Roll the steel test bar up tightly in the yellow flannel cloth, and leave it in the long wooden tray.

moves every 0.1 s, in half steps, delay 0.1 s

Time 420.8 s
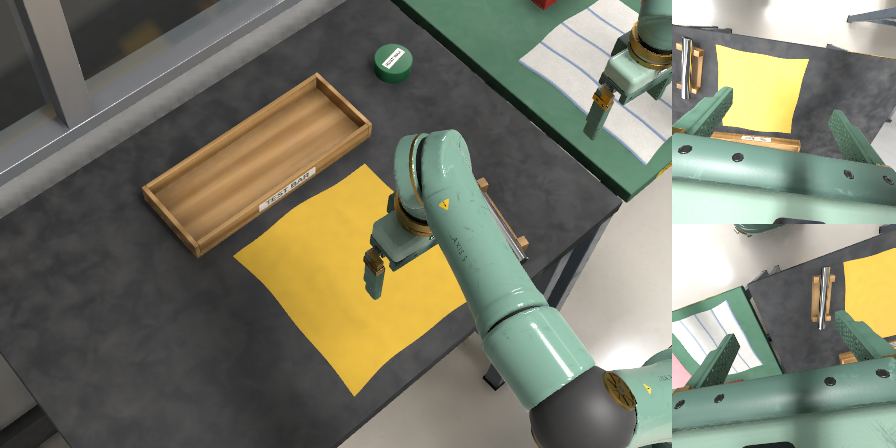C560 R608761446499600500419499442110e677712469 L534762385500600500419500442110e564705319

hold
B501503500
B504509501
R497500499 L497500499 B508518503
B512527504
B516535504
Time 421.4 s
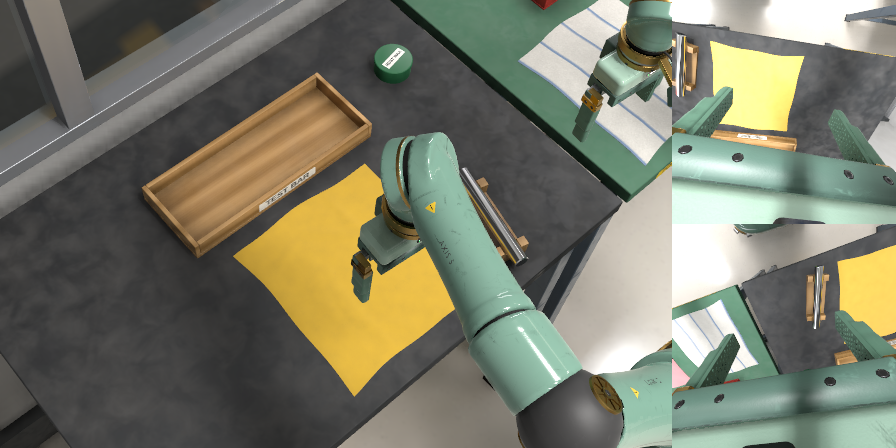C560 R600761444499600500419499441110e668712467 L526762383500600500419500441110e557705317

B519543505
B522549507
B524553507
B525558507
B526560508
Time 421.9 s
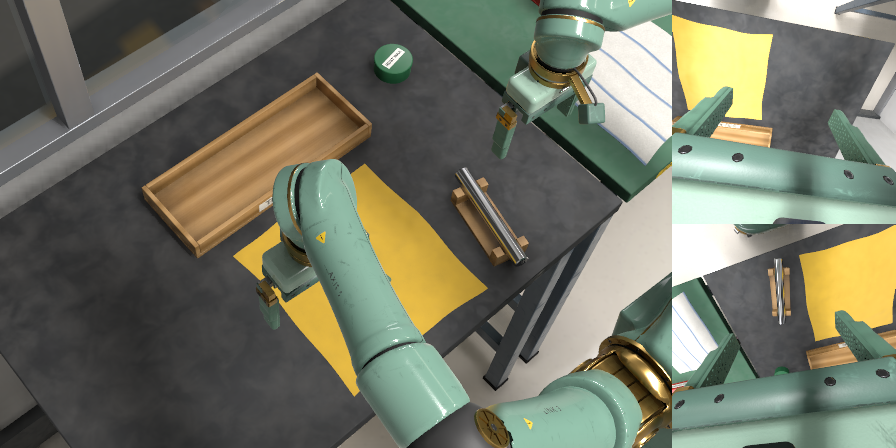C560 R569761436499600500420499439110e637712460 L496762373500600500421500439110e529705308

B527561508
B526559508
B525557508
B524553507
B521547506
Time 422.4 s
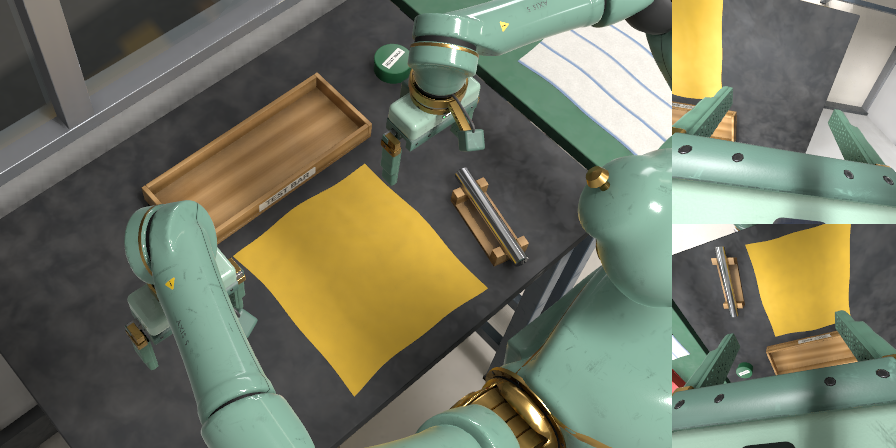C560 R533761425500600500422500437110e600712452 L462763360500600500422500437110e497705296

L504498501 B518540505
R506498500 B515533504
B510524503
B506515502
B503507501
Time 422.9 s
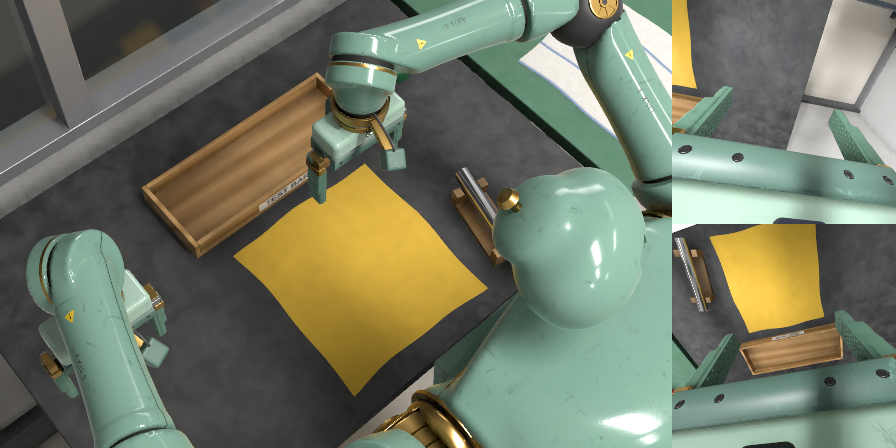C560 R515761420500600500423500436110e582712447 L445763353501600500423501436110e481705290

hold
hold
hold
hold
hold
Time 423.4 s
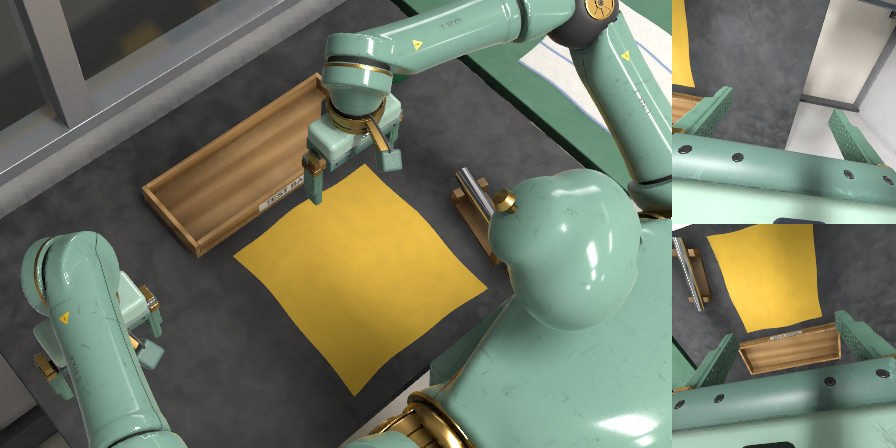C560 R515761420499600500423499436110e581712447 L445762353500600500423500436110e480705290

L502500499
L499502496501502502500
L495506491499504502500
L494512487497506505500
L491516484497510505500
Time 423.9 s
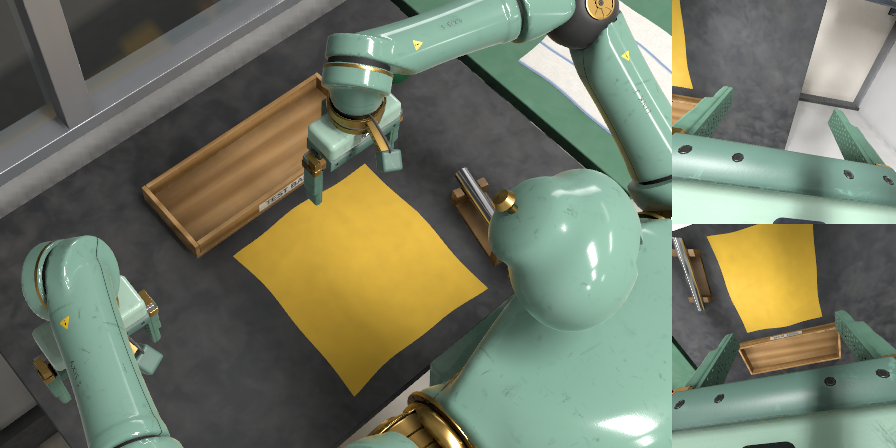C560 R515761420499600500423499436110e581712447 L444764352498600499422498438110e480707288

L490520482498512507500e498512486
L487524479497514509500e501512483
L487528477495518510500e498516480
L487532477495522512500e496522478
L487536479495526512500e494526475
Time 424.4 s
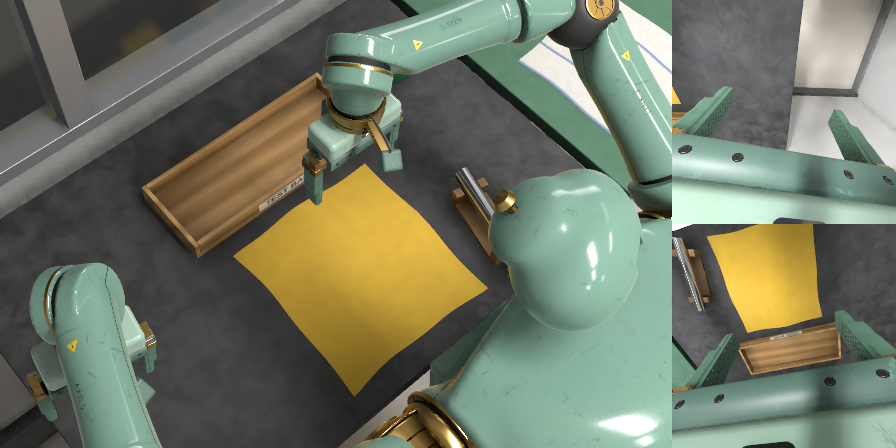C560 R515761420499600500423499436110e581712447 L441771346490599497413489452110e479711283

L486538481496528514500e492530475
L487540485495532516500e492534475
L491542490495536516500e492538475
L491542498495540518500e491540476
L494542506498544520500e489544478
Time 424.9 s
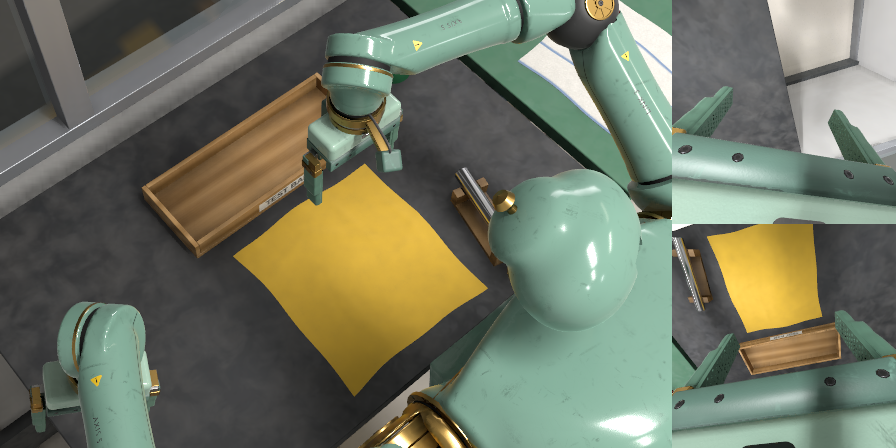C560 R515761420499600500423499436110e581712447 L438783343474597499405474483110e477721276

L499540519500548521500e489548478
L504538534503548522500e486554481
L507532550509548524500e484558488
L513524571518548526500e483562486
L520512592530544524500
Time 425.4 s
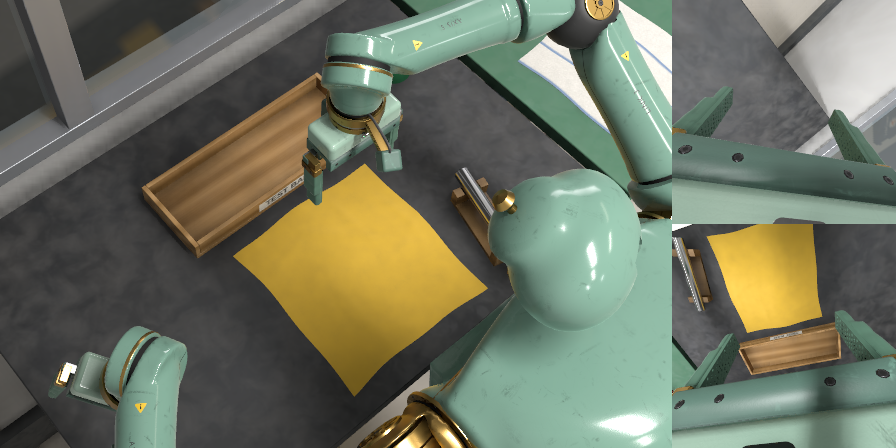C560 R515761420499600500423499436110e581712447 L439793355458588521415453523110e473737271

L524498614547534517500
L528480625562524506500
L525462624573514492500
L522446613575506479500
L518434601576504469500
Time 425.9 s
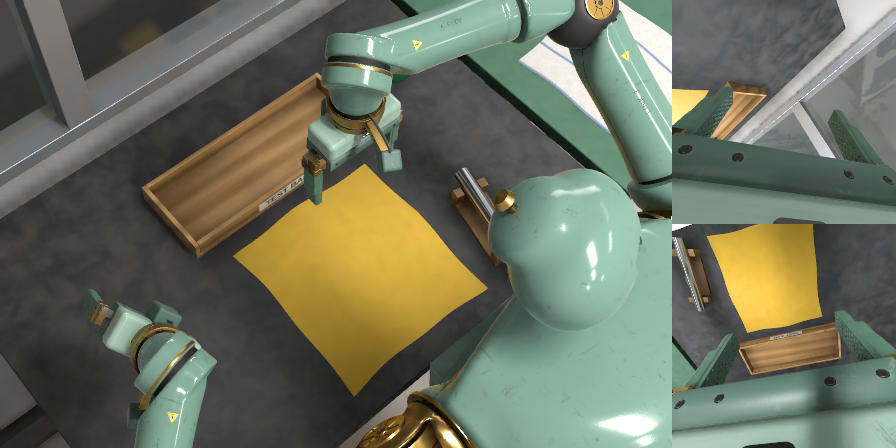C560 R515761420499600500423499436110e581712447 L446786386465560572419442508110e467753274

L517426591576506462500
L518422578575510458500
L522416566572516455500e487532521
L527412555567522452500e487534525
L534410542565530453500e487534525
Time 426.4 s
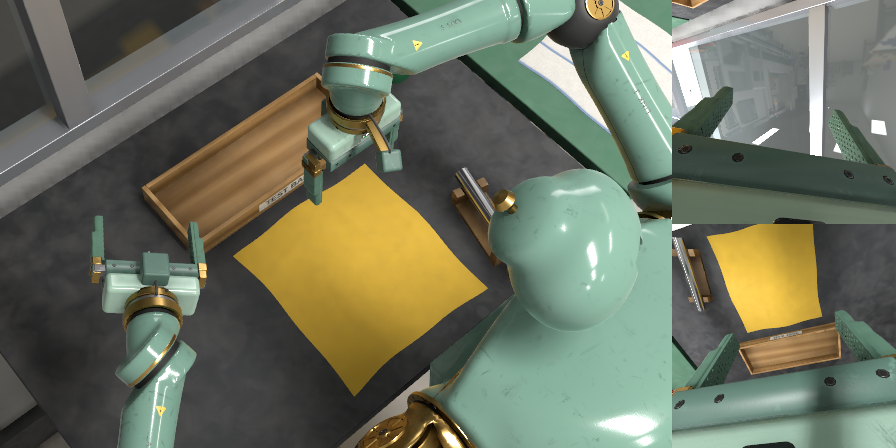C560 R515761420499600500423499436110e581712447 L452764407490511599402481492110e463763280

L538416528559536455500e487530527
L544418514555544454500e487534533
L551424501550550458500
L555434488544556459500
L556444477538564461500
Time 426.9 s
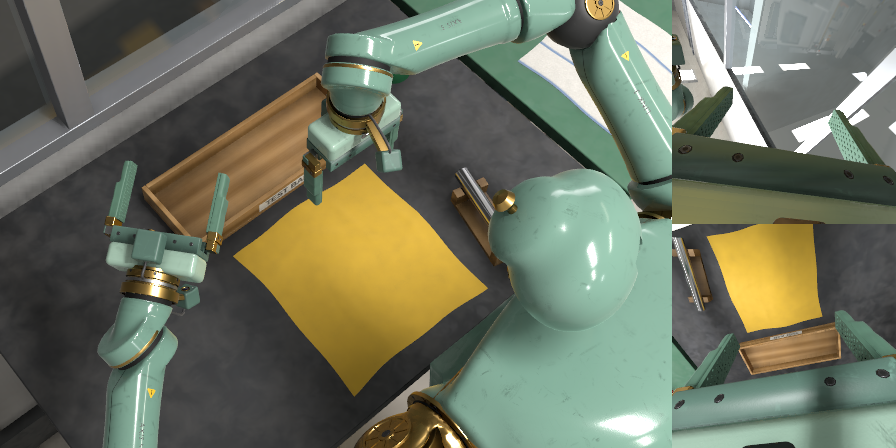C560 R515761420499600500423499436110e581712447 L466744409526461589407516534110e460772289

L557454468533570465500
L557466460526574469500
L556476452519578473500
L552486444512582478500
L547498442505586484500
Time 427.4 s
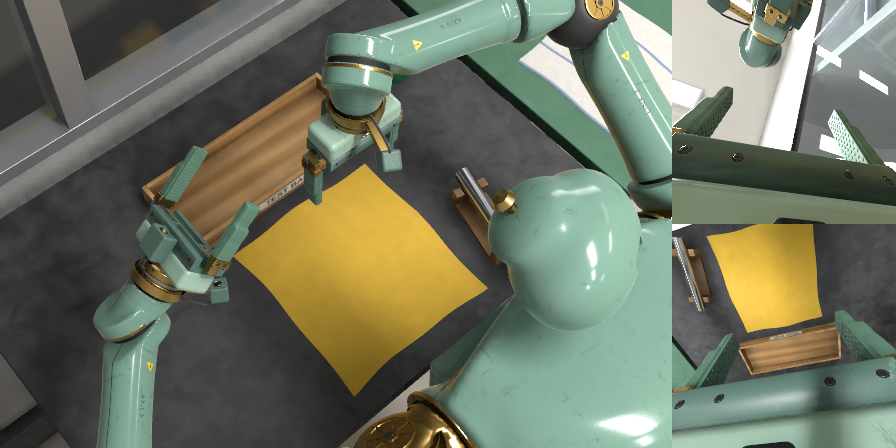C560 R515761420499600500423499436110e581712447 L481736397560434546458524588110e457778300

L547510442498590492500
L555524441489596503500
L575546444477600520500
L596568450467594541500
L607584459464578559500
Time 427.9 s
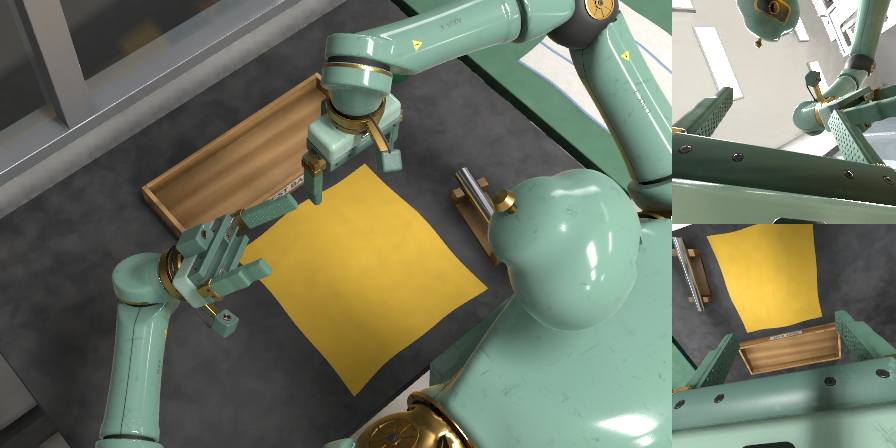C560 R515761420500600500423500436110e581712447 L500746382584446492536542584110e456781314

L606598464467560571500e497494545
L596610465474544579500e496492537
L581618465481534583500e497488530
L563620468487524581500e495484526
L546618471495518579500e497482524
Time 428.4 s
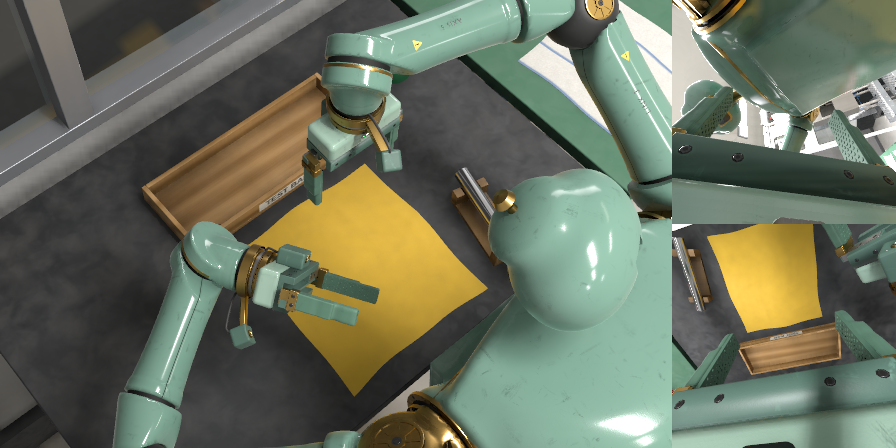C560 R515761420500600500423499436110e581712447 L524776372592505461519580556110e455779324

L526614475500512577500e496482522
L509604483506508574500e498482520
L497596490508506569500
L489584497513504563500
L482576501516502558500
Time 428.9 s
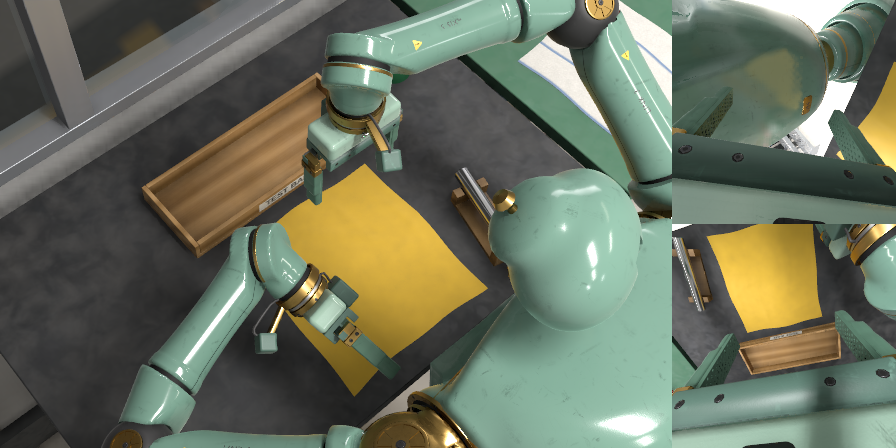C560 R515761420500600500423499436110e581712447 L526804368565562456471574561110e454774330

L475564508518500553500
L473554514520500551500
L474542518522500544500e501490516
L475534520522498539500
L477526520523498535500
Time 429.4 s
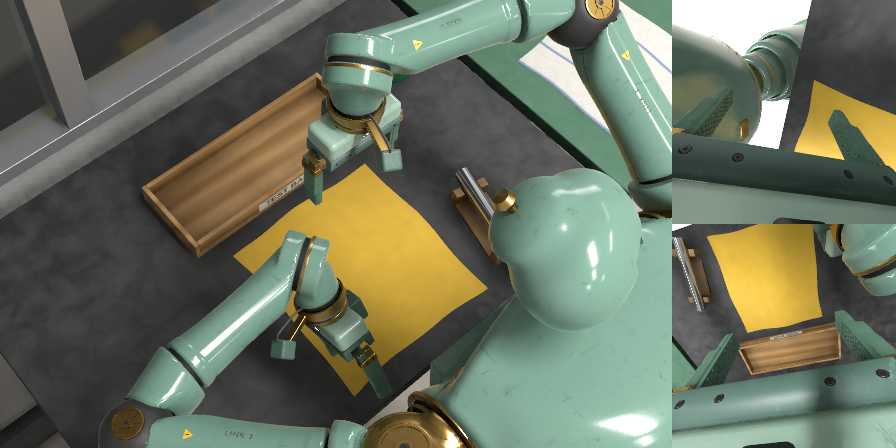C560 R515761420499600500423499436110e581712447 L519818372531590471444542571110e454771334

L479520521522498531500
L480514523520498525500
L482510522519500521500
L487506519518500518500
L490504516517500516500
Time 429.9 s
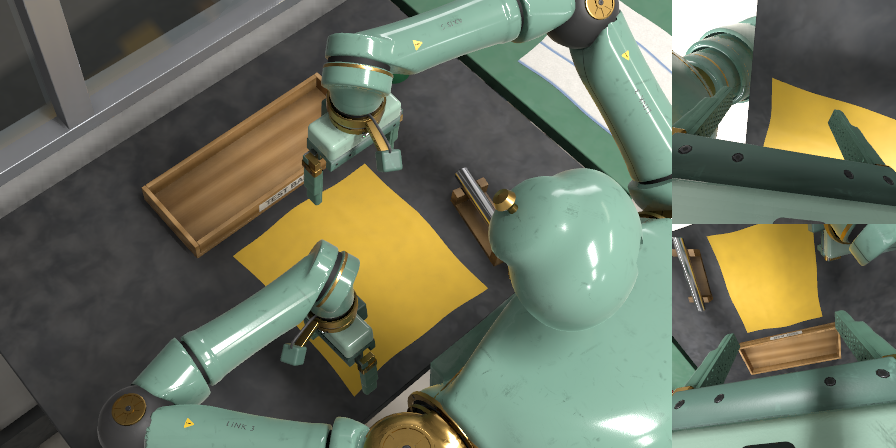C560 R515761420500600500423499436110e581712447 L514823377509599489437514576110e454768336

L492502515514500512500
L493500512511498509500
L495500510509498508500
L495500506506500506500
L499498502
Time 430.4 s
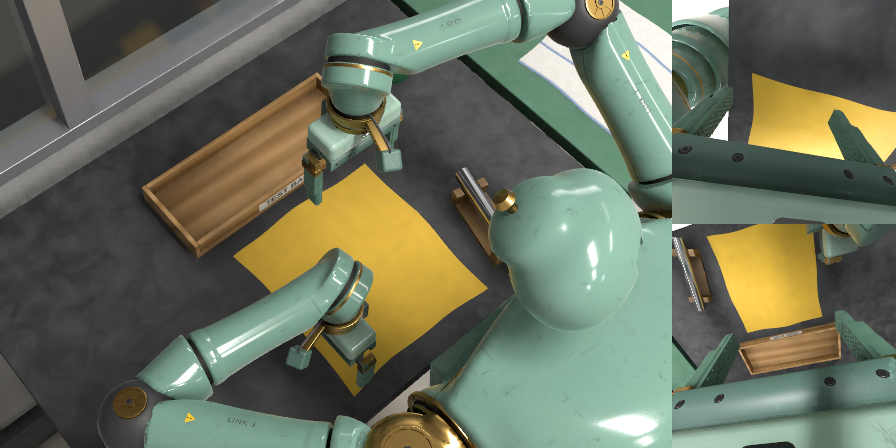C560 R515761420499600500423499436110e581712447 L512823381500600499436500577110e454767337

hold
hold
hold
R519516509500530500496
R541532517500562500491
R551540522500576500500
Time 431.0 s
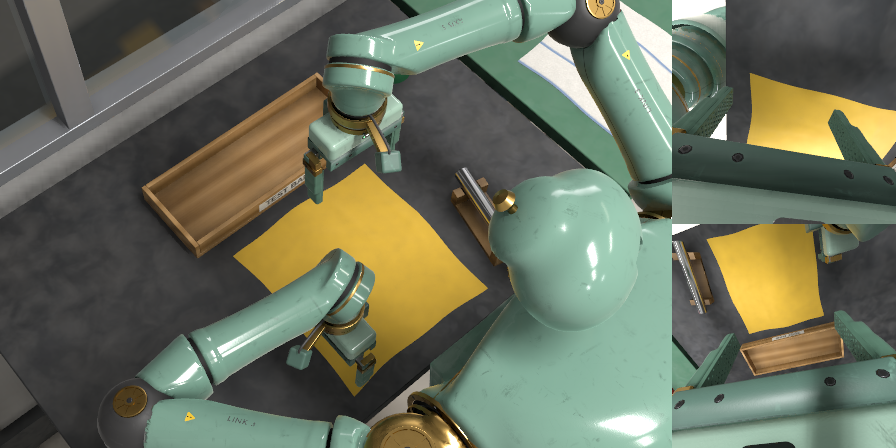C560 R517764421500600500414500449101e585714451 L512823381500600500436500577110e454767337

R553544524500582500495
R555548523500588500500
R556548525502590499495
R558548526502592499500
R560548526500594500494
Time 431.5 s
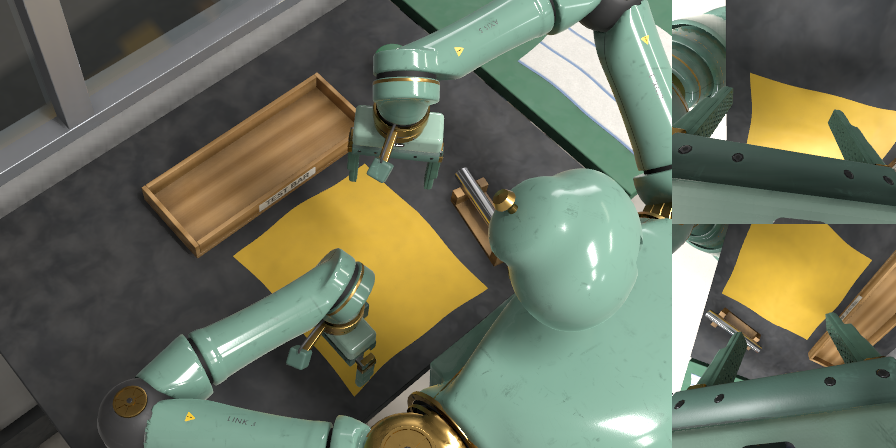C560 R532777428499600501404499527091e597721462 L512823381500600500436500577110e454767337

R558550526500598500500
R558550526499598498494
R561552528499600498500
R563554527500600500495
R563552527500598500500
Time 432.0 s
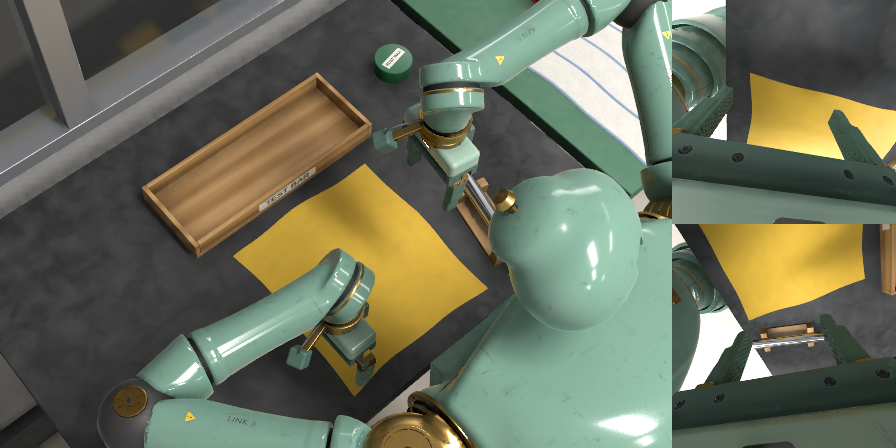C560 R549791435500600500464500593074e613731471 L512823381500600500436500577110e454767337

R560550526500596500495
R558550524502594499500
R558550524502592499495
R556548525500588500500
R553544524500584500496
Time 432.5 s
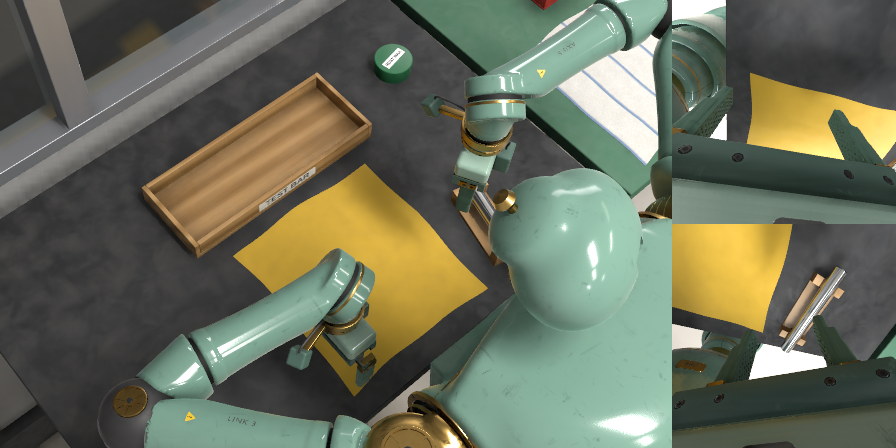C560 R565806442500600500551500586064e630743475 L512823381500600500436500577110e454767337

R550542520499578498500
R543536518499568498500
R524520511502542499500
R509506502
hold
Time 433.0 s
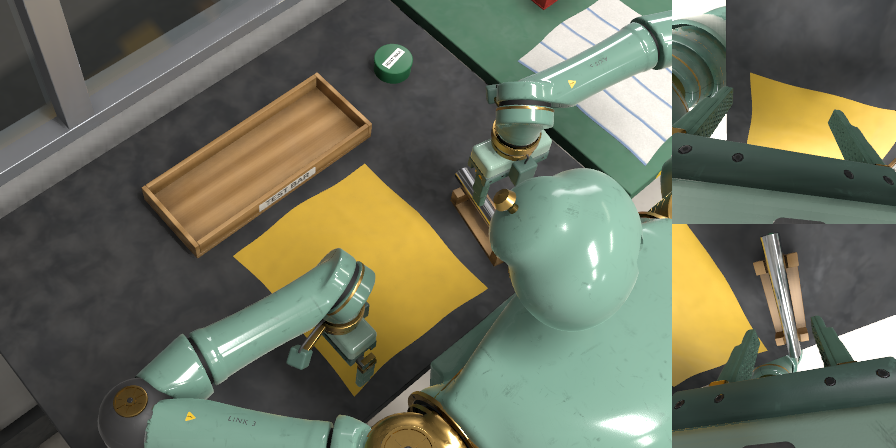C560 R575814447500600500589500545060e641750474 L512823381500600500436500577110e454767337

hold
hold
hold
R500536500500500500492
R500574500500500500490
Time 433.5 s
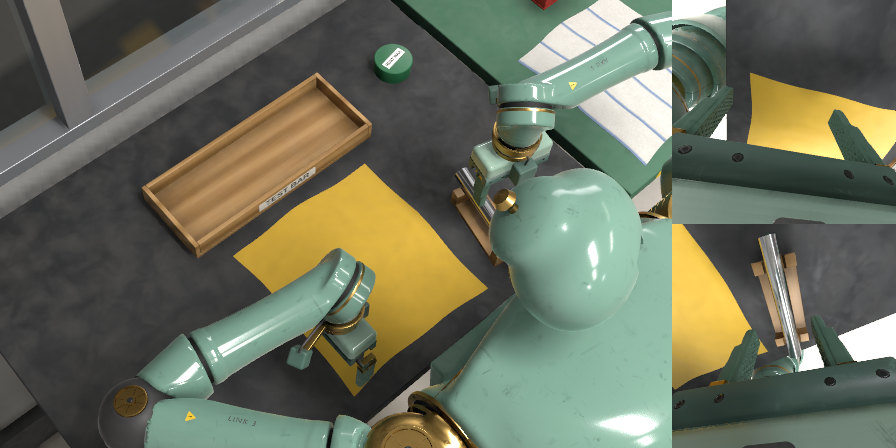C560 R575818447500600500589500545059e640752474 L512823381500600500436500577110e454767338

R502578499
R502564499e495524504
R501550498
R501538498
R502520499
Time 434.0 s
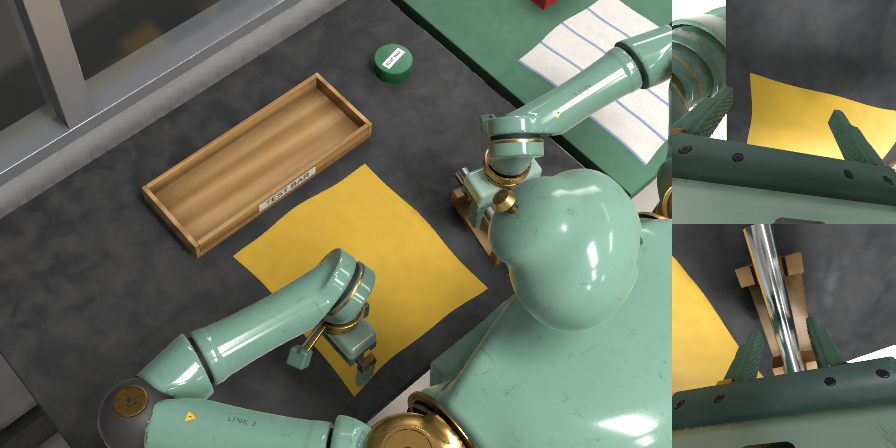C560 R575834447501600500589499545050e638759475 L512823381500600500436500577110e454767338

R500506500
hold
R500498500498500501460
R500498500498500501460
R502500499500500500464
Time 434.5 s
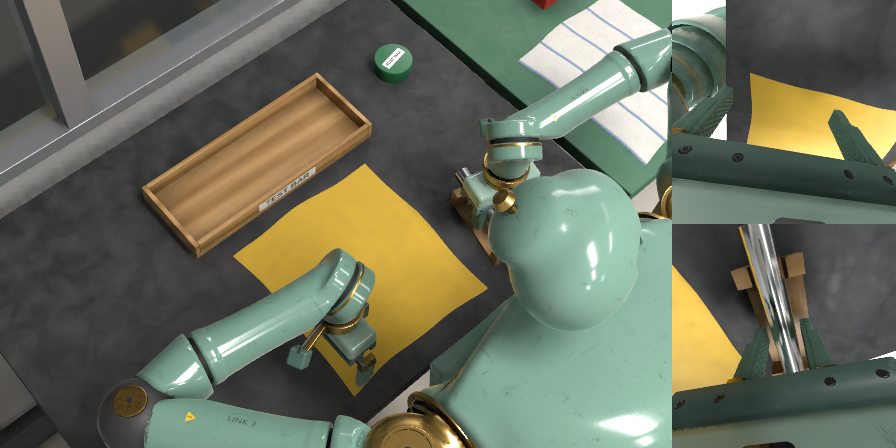C560 R575835447500600499589500545024e638760475 L512823381500600500436500577110e454767338

hold
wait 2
R499472498
R494446495500502500500
R479430486501514502500
R460430472502530501500
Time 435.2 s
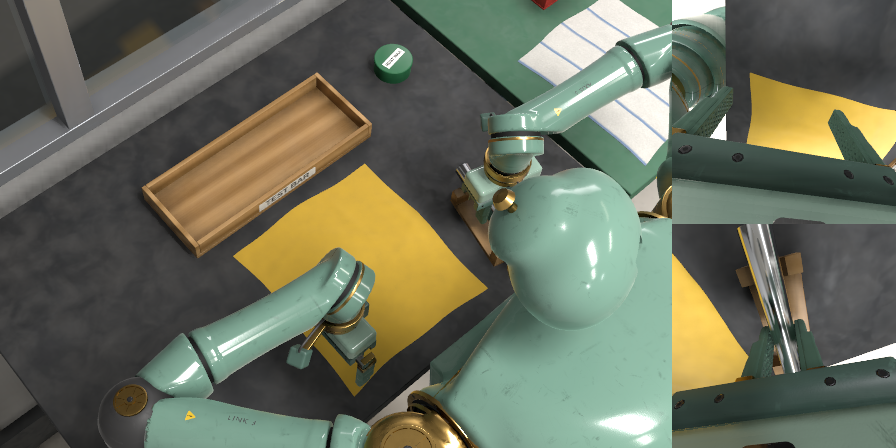C560 R574828446500600499590500543025e637756475 L512823381500600500436500577110e454767338

R445452462502544499500
R434478455500552500500
R429494453500556500500
R429496453501556502500e404516494
R429498453501556502500e409516488
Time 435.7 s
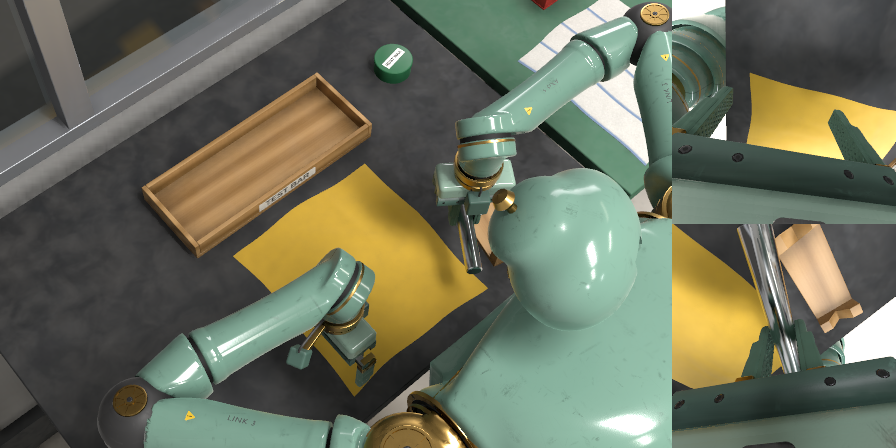C560 R558821435501600500600499498025e613758476 L512823381500600500436500577110e454767338

R430498450498558501500e411520483
R429496451499558502500e413522476
R429498453501556502500e418524473
R429502453501556502500e421524468
R434512455501554502500e431530465
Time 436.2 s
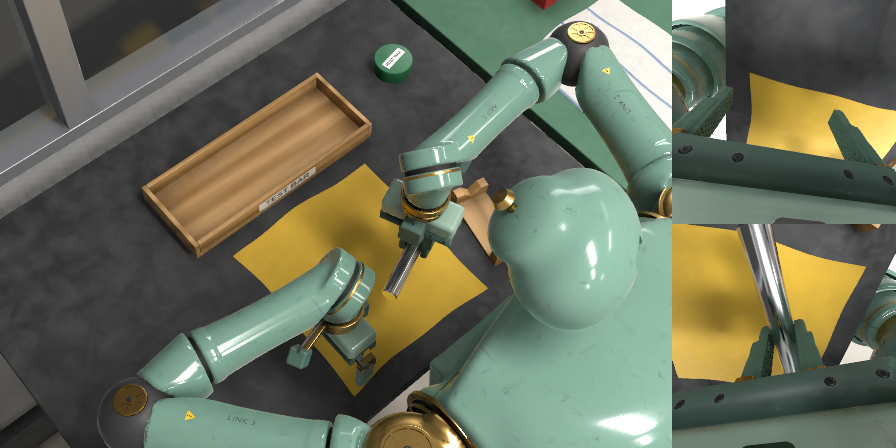C560 R539822422501600500584500446025e590764469 L512823381500600500436500577110e454767338

R450536465498544501500e451540469
R466556477499530502500
R484540488501516502500
R497510497
R500496500
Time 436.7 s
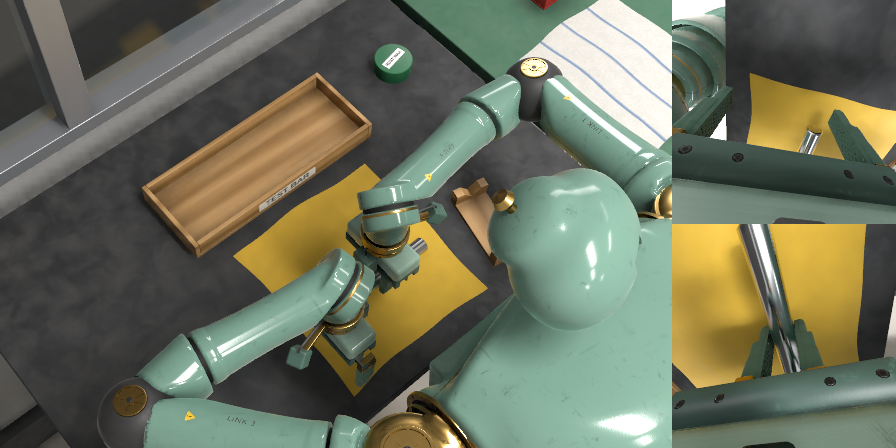C560 R528832416500600500564500423025e582772463 L512823381500600500436500577110e454767338

hold
R500500500 L502500499500500500460
R501522498 L500500500500500500460
R503542495 L500498500500500500460
R503536495 L502498499500500500460
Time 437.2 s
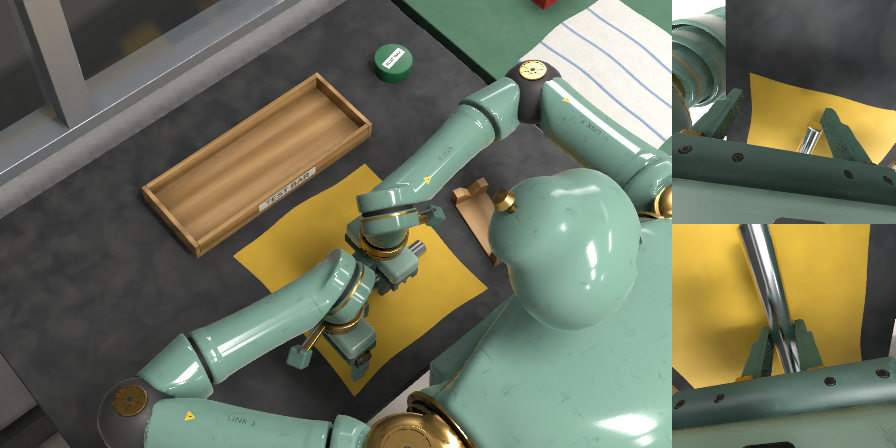C560 R528836416500600500564500423025e582776463 L512823381500600500436500577066e454767338

R499522498500500500515 L502500499500500500466
R500510500
hold
hold
R504492499
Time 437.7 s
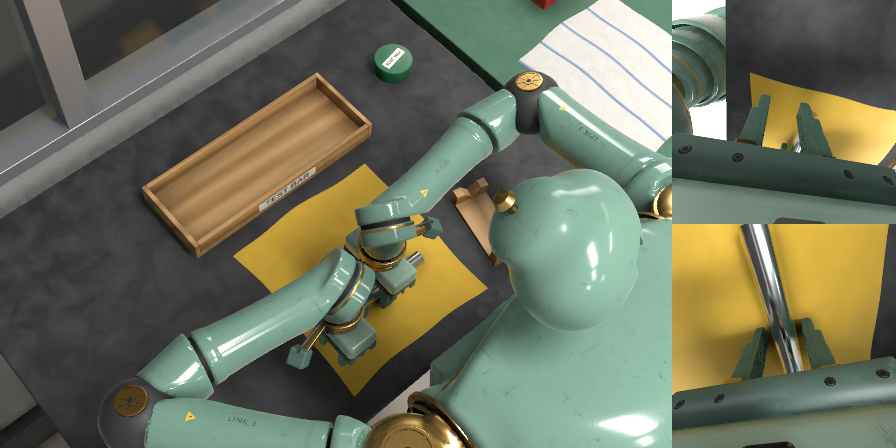C560 R528840415500600500564500423040e582778462 L512823381500600500436500577032e454767338

R515460502
R531432507 L502500499
R560448513 L510512499
R587482519500500500496 L521528500
R601502524 L524534503502500499500
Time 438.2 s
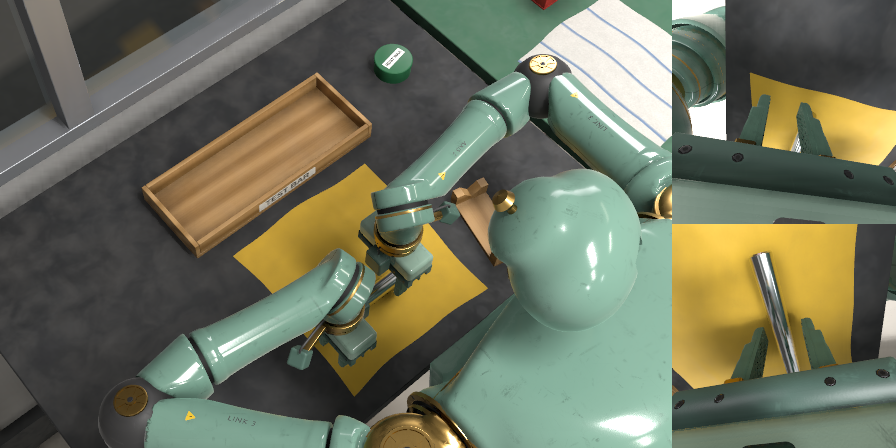C560 R538830417500600500564500423039e592772469 L513825381500600500436500577032e455769340

R603508521499500498496 L524534503
R597518504 L523534501
R588524488 L521532500
R555516488 L513520500
R519506494
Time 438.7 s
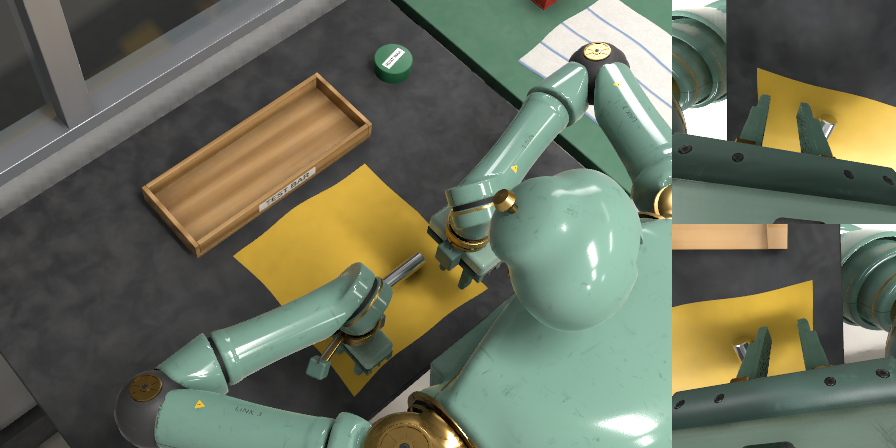C560 R563834419500600500564500423032e610775474 L519834382500600500436500577032e457776344

hold
hold
L502498499
hold
L501498498
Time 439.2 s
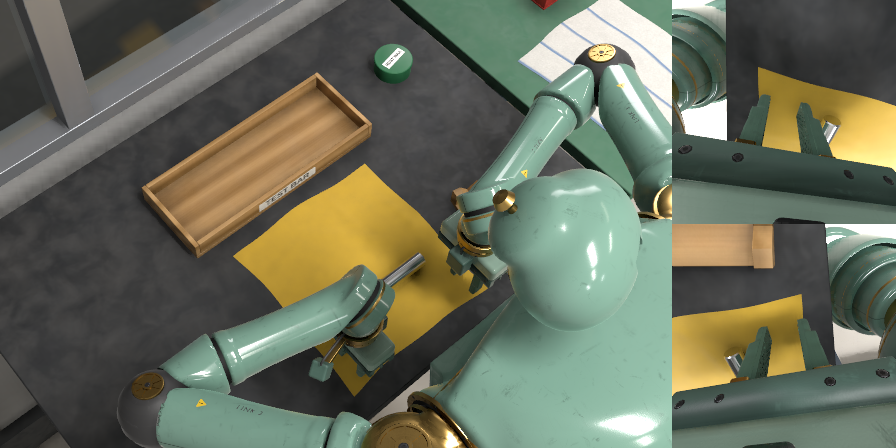C560 R564835418500600500564500423032e610775473 L519835382500600500436500577032e457776344

hold
hold
hold
R500518500 L505518496
R500536500 L508534491
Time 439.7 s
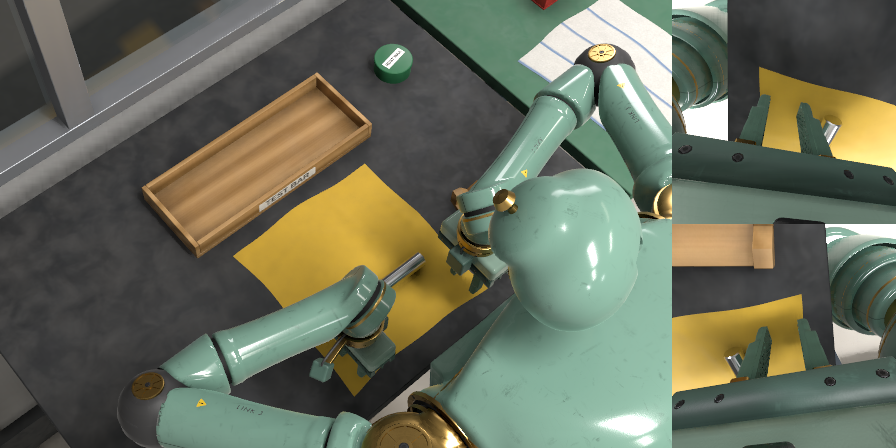C560 R564836419500600500564500423032e610776473 L520836381500600500436500577032e458777344

R500534500 L506534492
R500524500 L501524498
R500512500 L500512500
L500508500
Le501498504
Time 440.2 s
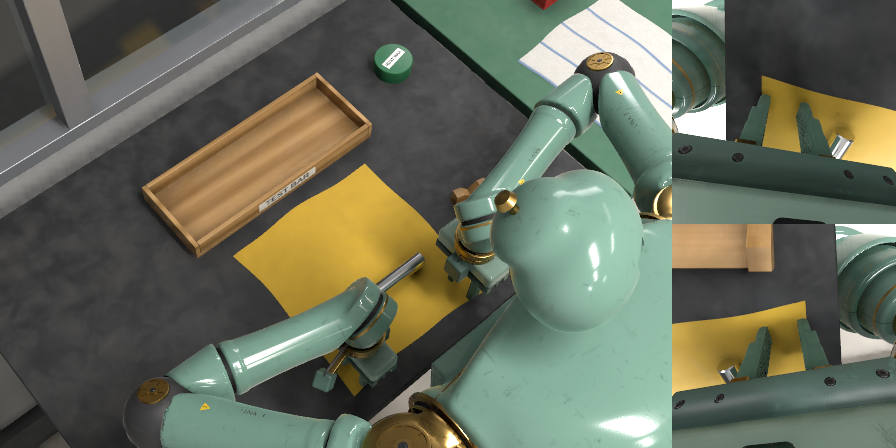C560 R564841419500600500564500423032e610779473 L521841380500600500436500577032e458780343

hold
hold
R499508502500500500490 L497506503500500500490
R495508506500500500490 L495506506500500500490
R494508508500500500490 L494506508502498501490
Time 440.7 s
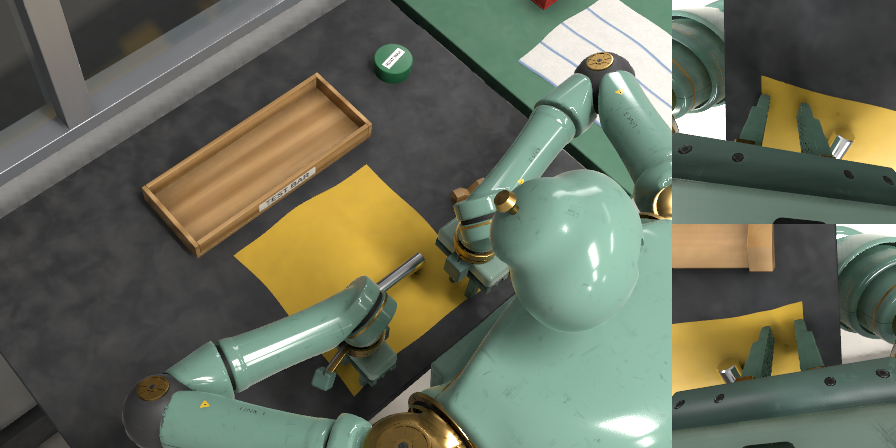C560 R563841419500600500564500423022e610779473 L520841381501600500436501577022e458779344

R494506508500500500490 L492506509502498501490
R494506508500500500492 L492504509500500500490
R492506509500500500494 L492504509500500500492
R494506508 L492504509502500501494
R496506507500500500495e501494502 L494504506
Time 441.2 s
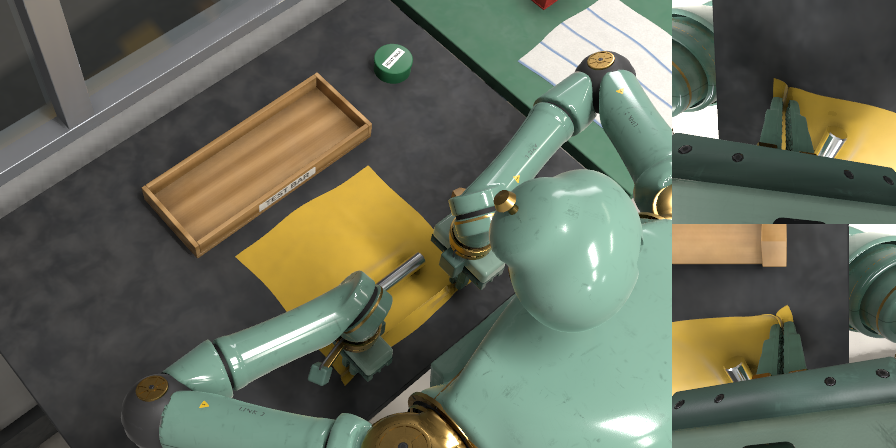C560 R562841421500600500564500423003e611778473 L519841383500600500436500577005e458778343

L495504504
L497504503500500500495
hold
hold
R499504502
R499500504 L499498502
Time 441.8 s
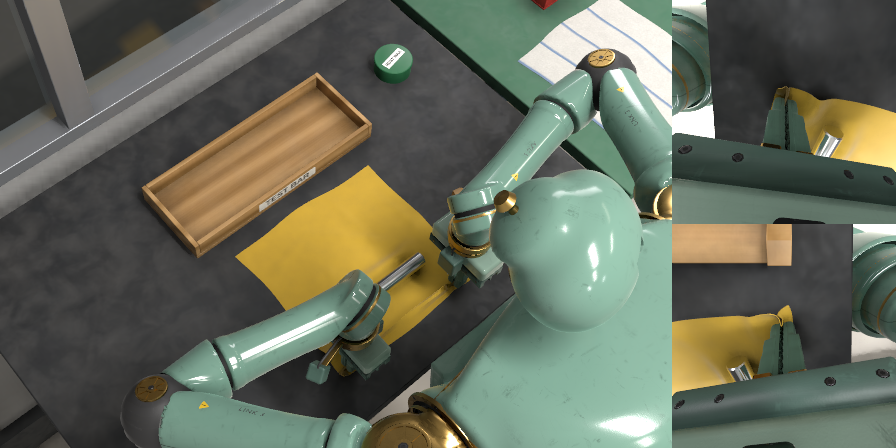C560 R561841421500600499564499424002e611777473 L518841383500600500436500577002e458778343

R497470509 L494468506
R491438517 L485434511
R480434529 L474430525
R467450541 L464448540
R458474548 L457474551
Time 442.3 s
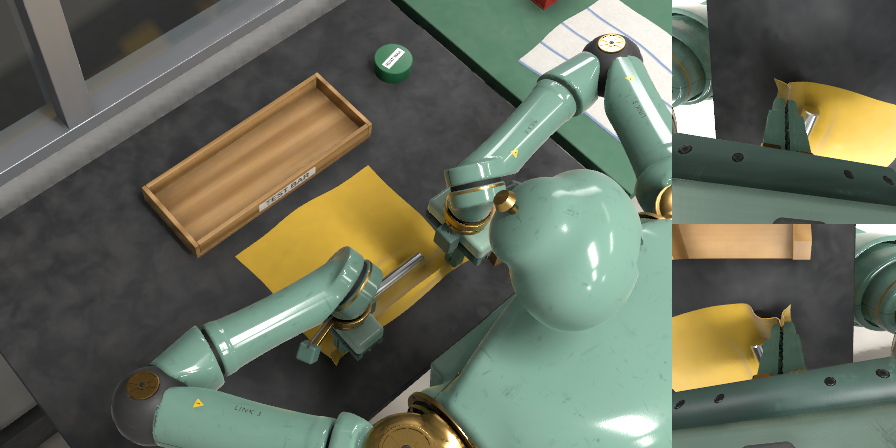C560 R557828428500600499564500423002e611769475 L513828389500600500436500577002e456770343

R458496548 L457498551
R464518540 L462518541
R473532529 L471532530
R486540515 L486540517
R499540504 L497540505
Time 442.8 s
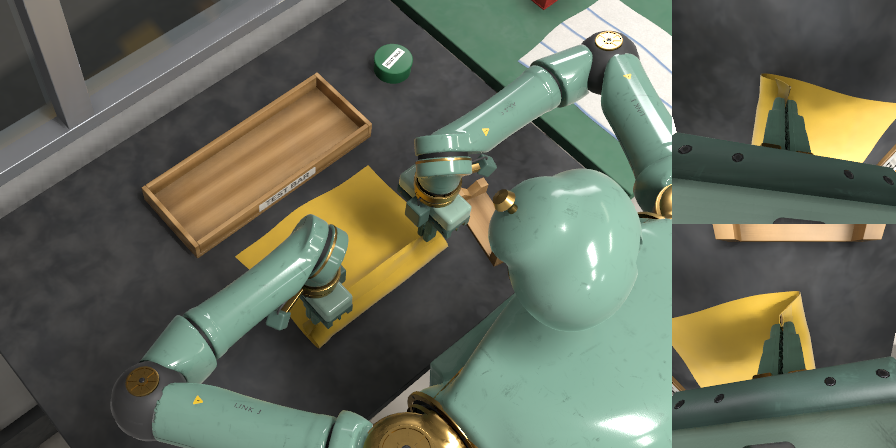C560 R548833437501600499564499423002e609771474 L504833399501600500436501577002e457771344

R505532496 L505534496
R506524494 L506526492
R508518491 L507516489
R511512488 L509510487500498500500
R519504482 L516506478
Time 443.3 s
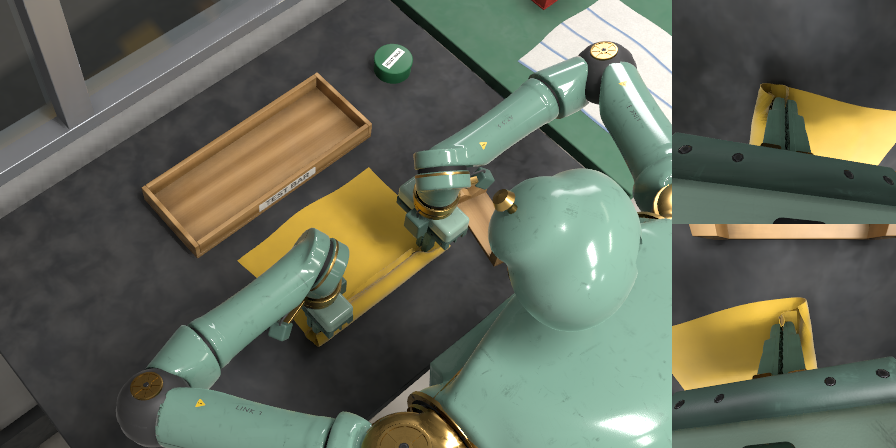C560 R550840436500600500564500423002e610774474 L506839397501600501435500576002e457775343

R525502473 L524504470e499500498
R528502468 L527502465
R527500471500498500518 L524500468498500501518
R512500486 L510500486
R499500502499500498521 L499500502500500500509
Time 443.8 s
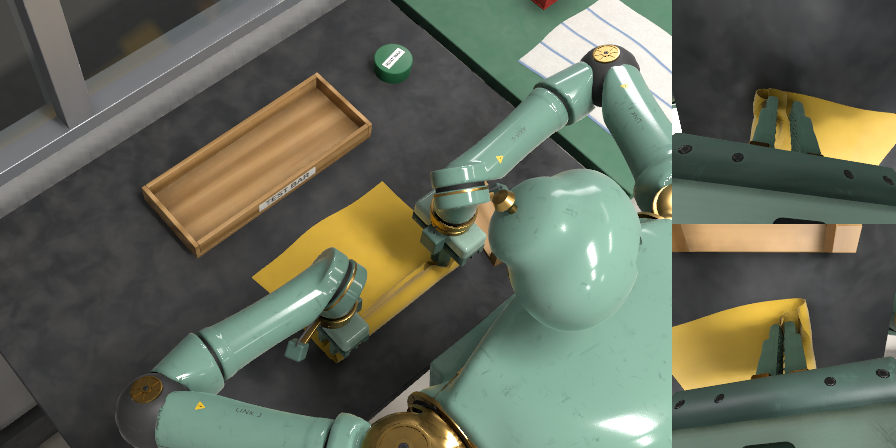C560 R555840429499600500565500424020e612776474 L511840390500600501435500576020e457776343

R494500506 L496500507
R497494503e496488501 L497496503
R498472501 L498472501
R497450497502500501496 L503448503500500500497
R484450476 L529448512
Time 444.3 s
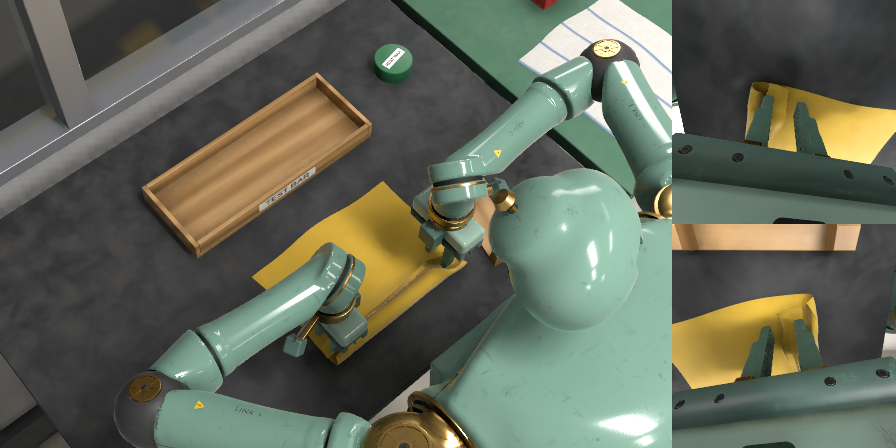C560 R554834430500600500565500424021e610772474 L510834392500600501435500576021e457773343

R472462450500500500491 L558462520498502501490
R477482432 L574482511
R488498426 L577498500
R498504451 L549504496
hold
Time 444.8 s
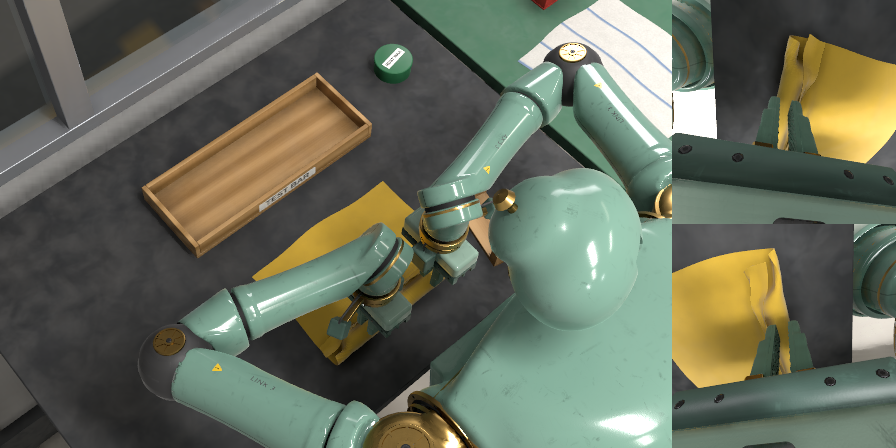C560 R549830415500600500564500424012e595772470 L526830394499600500436499576011e463773359

R501500498 L502500499
hold
R502502499 L502504499
R500520500500498500500 L501522498499498498500
R499538502500496500500 L500536500499496498500
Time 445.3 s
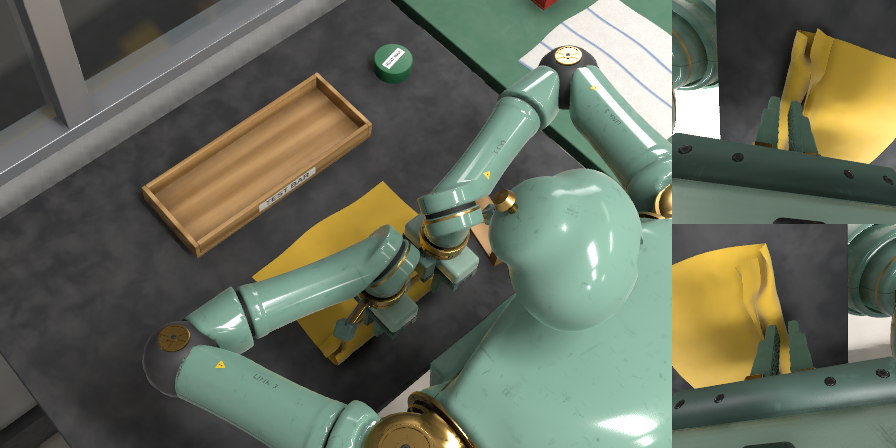C560 R549832415500600500565500424012e595773470 L527832394500600500435500576011e464775358

R486528515500496500500 L488526514502496499500
R473508529 L473508529
R467506537 L467502537
R469506537 L467500535
R482504522 L479486521
